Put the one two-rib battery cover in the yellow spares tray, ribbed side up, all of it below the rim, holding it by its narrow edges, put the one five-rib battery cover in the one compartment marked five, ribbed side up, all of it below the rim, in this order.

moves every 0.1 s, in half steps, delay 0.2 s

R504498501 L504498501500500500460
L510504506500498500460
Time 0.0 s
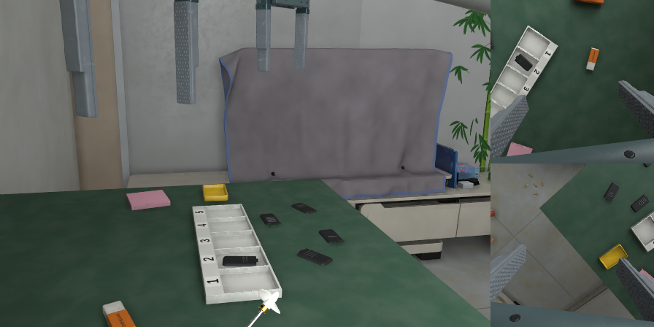C515 R519511491500600500439500421128e597456525 L471517373500600500439500421128e521464305

L519516512500494500460
R502498500 L534536525500486500460
L550558540500478500460
L563578549500472500483
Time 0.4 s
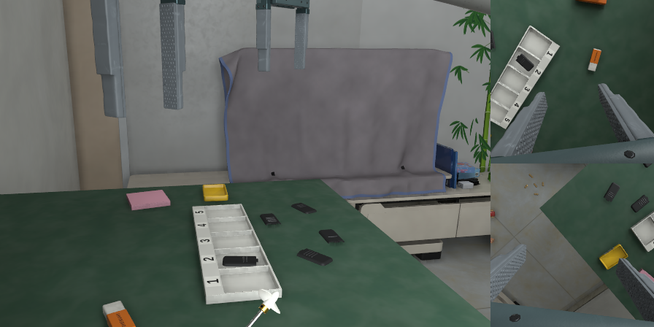C515 R520511491500600500439500421128e597456525 L473519374500600500442500419048e520465305

L568590556500468500500
R504498501 L568596556502466500500
L565596553502464500500
L562598547502464500500
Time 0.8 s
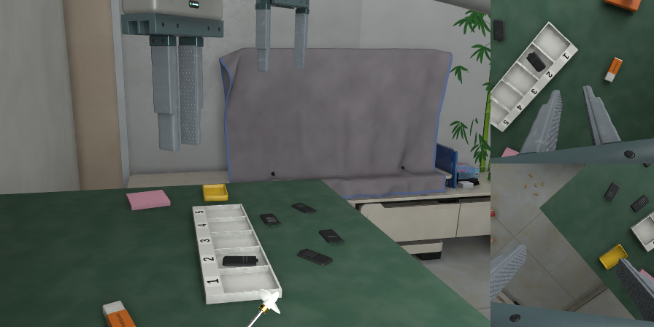C515 R519511491500600500439500421128e597456525 L484535384500600499458499409031e519468306

L557598544502464500500e478534521
L552598539502464500500e477540524
L547598536502464500500e477534526
L540594530502466500500
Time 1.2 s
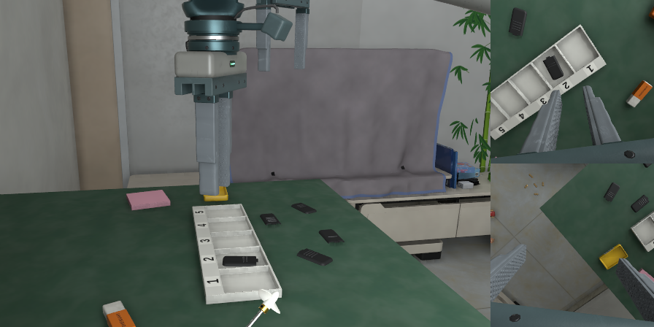C515 R520511491500600500439500421128e597456525 L492550390500600499476499403031e516472309

L535588527502468502500
L527572519500474502500
L519554512500480500500
L512532508500488500500
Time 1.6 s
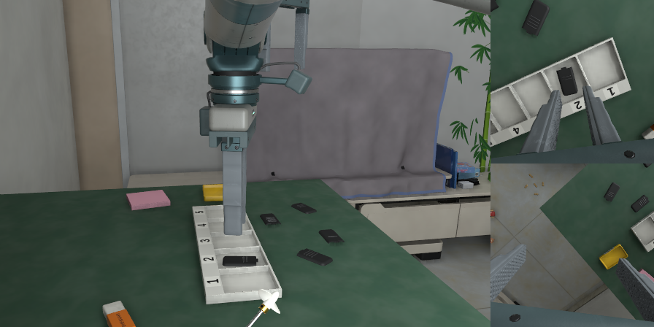C515 R519511491500600500439500421128e597456525 L498565394500600500494500400031e513476313

L507516505
hold
hold
hold
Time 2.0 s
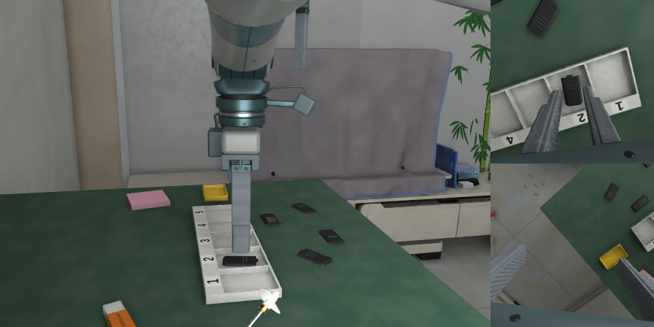C515 R519511491500600500439500421128e597456525 L499569395500600500499500400031e512478315

hold
hold
hold
L504494501
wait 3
L502500500
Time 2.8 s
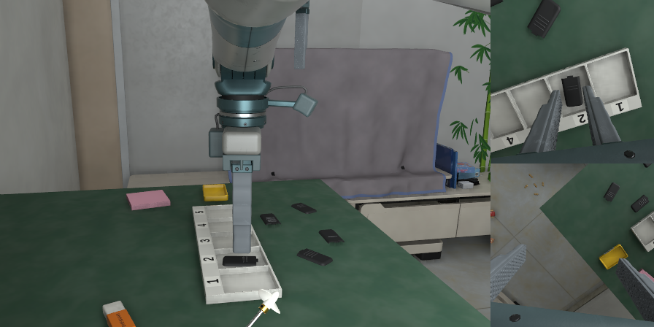C515 R520511491500600500439500421128e597456525 L499569395500600500499500400031e512478315

L498512498502498500500
L496526499
L496532499e495522505
L498530500500500502500e495526505
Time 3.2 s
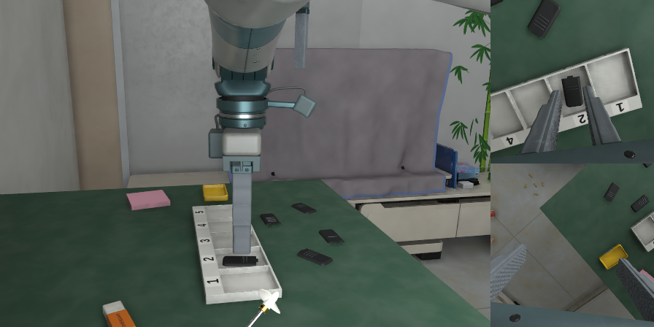C515 R520511491500600500439500421128e597456525 L499571395500600500500500400031e512478315

L500522500e497520503
L502514500
L502506502
hold
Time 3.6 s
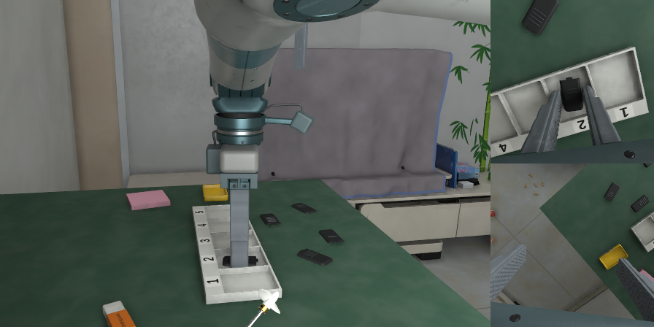C515 R519511491500600500439500421128e597456525 L498575395500600500500500400031e511482315

hold
L502500500500500500492
hold
L502500500
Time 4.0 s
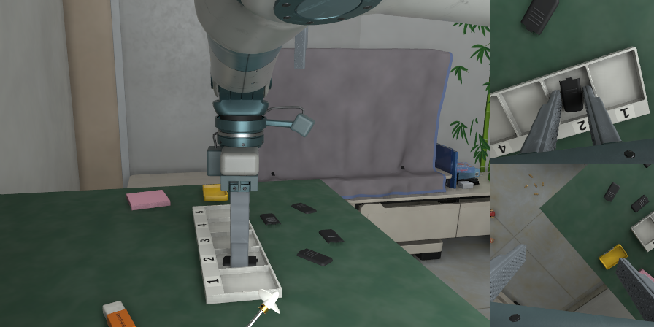C515 R520511491500600500439500421128e597456525 L498575395500600500500500400026e511482315

hold
L502500500500500500494
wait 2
L502478500
L502458502
L499454515500508500500
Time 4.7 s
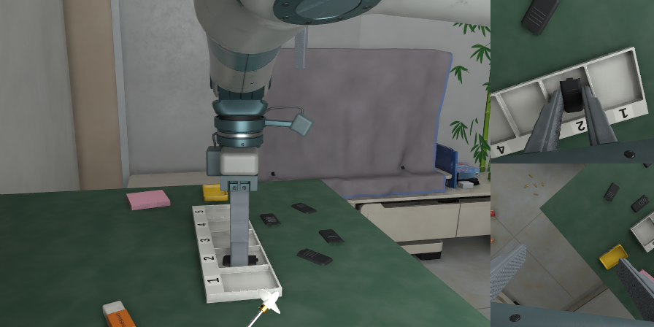C515 R519511491500600500439500421128e597456525 L498575395500600500500500400027e511482315

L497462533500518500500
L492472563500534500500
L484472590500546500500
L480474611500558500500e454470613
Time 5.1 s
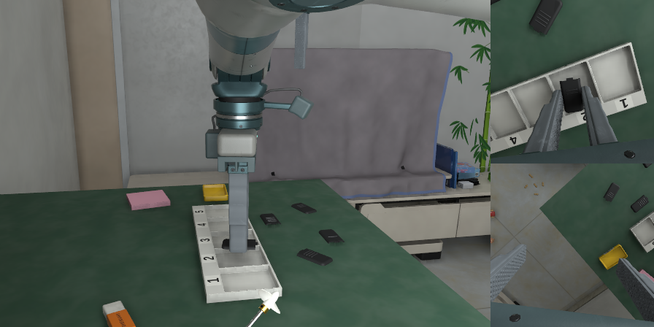C515 R520511491500600500439500421128e597456525 L497569400500600501491501400027e510479318

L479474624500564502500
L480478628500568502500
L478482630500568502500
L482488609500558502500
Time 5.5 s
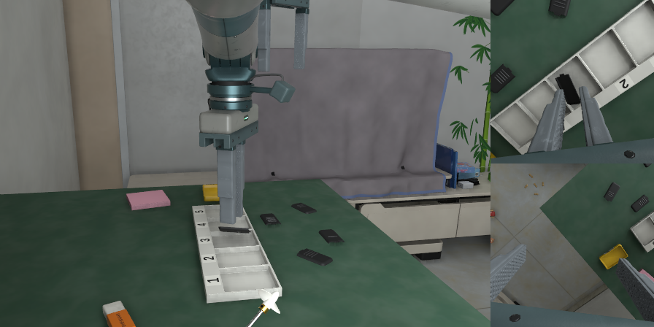C515 R519511491500600500439500421128e597456525 L494565418500600500458500409021e503475337

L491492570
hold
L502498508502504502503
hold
